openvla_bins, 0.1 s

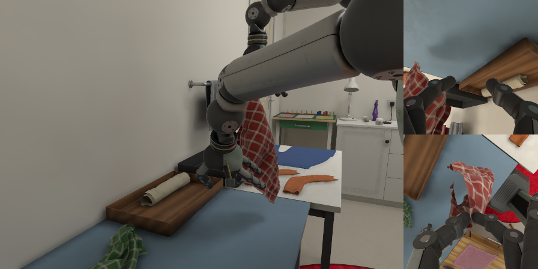R 172 -129 890, 1 98 20, 98 -4 17, 0, tips 0 -9 145, 23 85 143, 0 8 146, -23 86 142. L 51 127 733, 1 71 70, -100 5 -3, 40, tips 0 30 145, 23 -103 129, 0 -28 147, -23 -102 129. Camera 448, 0 -98 -19

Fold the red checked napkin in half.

129 127 128 128 114 125 0 128 128 128 128 128 128 128 128 128 128 128 128 129 126 130 133 136 132 82 128 128 128 128 128 128 128 128 128 128 128 128
